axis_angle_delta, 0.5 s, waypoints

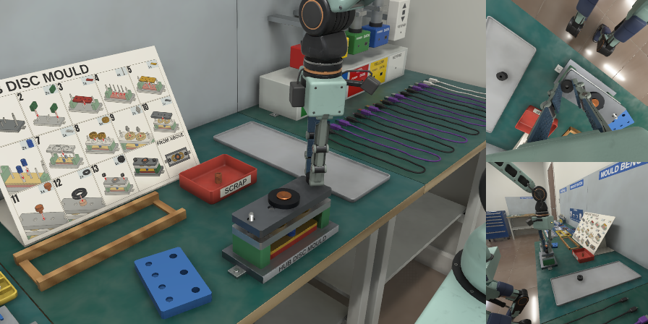R 384 -70 124, 0 0 -100, -70 71 0, 27. Base. Camera -21 633 561, 56 -69 -46, -77 -63 0

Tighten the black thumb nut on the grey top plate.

rotation: 0.01 0.01 -1.00 34.8; gripper: 4.2
base: 0.0 0.0 0.0
